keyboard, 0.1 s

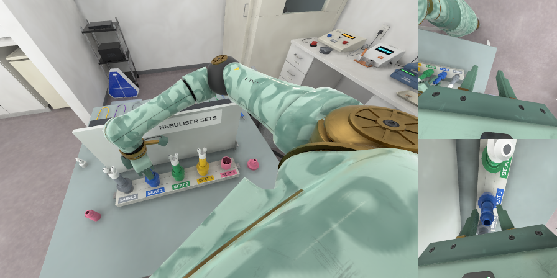R -216 500 269, -1 100 0, 58 0 -81, 40. L -417 242 -77, 0 100 1, -97 0 -26, 42. Base. Head -45 50. Camera 623, 0 77 64, 100 0 0

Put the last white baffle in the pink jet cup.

R> r18
